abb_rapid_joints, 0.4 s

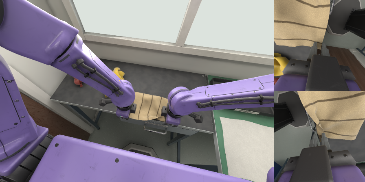R joints 127 31 50 137 -62 -65 20, 313 -95 819, 0 0 -100, 100 -2 0, 18. L joints 157 -1 32 140 -24 -26 -25, 300 104 820, 0 0 -100, -100 1 0, 18. Torso joints 656. Base. Head 12 58. Camera 117 14 1357, 52 11 -85, 21 -98 0
T_ROB_R: MoveAbsJ [127.0,30.6,50.1,136.6,-61.9,-65.1,20.3], vmax, fine, tool0;
T_ROB_R: g_MoveTo 17.7;
T_ROB_L: MoveAbsJ [157.0,-1.4,32.0,139.7,-23.6,-26.2,-25.4], vmax, fine, tool0;
T_ROB_L: g_MoveTo 17.8;
Set_torso [655.6];
Set_base [0.0,0.0,0.0];
Set_head [12.1,58.1];

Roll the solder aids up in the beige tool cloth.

T_ROB_R: MoveAbsJ [130.2,33.1,52.5,135.3,-54.4,-69.5,16.6], vmax, fine, tool0;
T_ROB_R: g_MoveTo 28.7;
T_ROB_L: MoveAbsJ [160.0,3.9,32.6,138.2,-20.4,-34.7,-25.8], vmax, fine, tool0;
T_ROB_L: g_MoveTo 28.8;
